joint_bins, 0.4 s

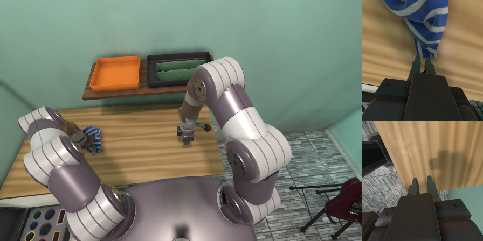R joints -21 23 34 106 1 17 -69, 367 -68 933, 0 0 -100, 100 -1 0, 24. L joints 37 61 26 65 0 28 -32, 423 463 801, -1 0 -100, 8 -100 0, 15. Torso joints 780. Base. Head -6 56. Camera 13 -5 1644, 55 -6 -83, -10 -100 0

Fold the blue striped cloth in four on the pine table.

128 128 128 128 128 128 128 65 131 128 126 127 129 131 68 49 128 128 128 128 128 128
